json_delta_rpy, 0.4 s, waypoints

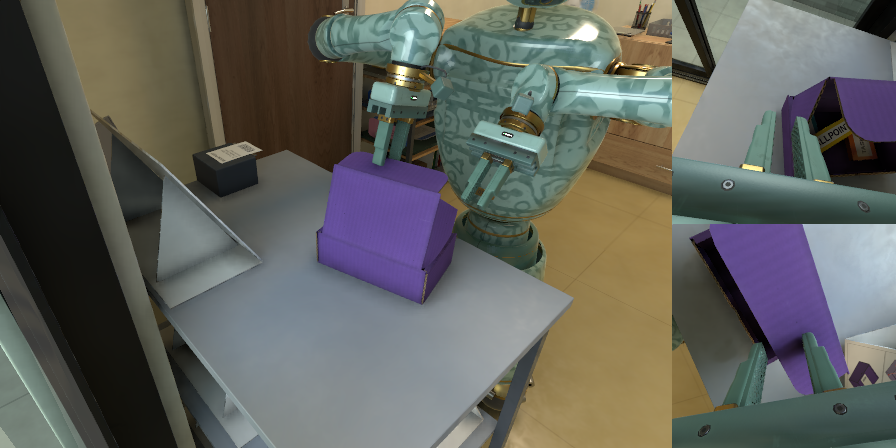R 560 -30 204, 27 -1 -96, 96 -3 27, 36. L 542 135 178, 74 -5 -67, -5 -100 2, 18. Base. Camera 1149 375 534, -62 -55 -55, -67 75 0

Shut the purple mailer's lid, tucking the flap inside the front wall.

{"right": {"position": {"x": -13.4, "y": 0.9, "z": -20.5}, "rotation": {"roll": 0.0, "pitch": 0.2, "yaw": 0.0}, "grip": 0.32}, "left": {"position": {"x": 56.5, "y": 33.0, "z": 14.3}, "rotation": {"roll": -10.4, "pitch": 21.0, "yaw": -6.2}, "grip": 0.49}, "base": {"forward": 0.0, "left": -0.2, "turn_left": 0.0}}
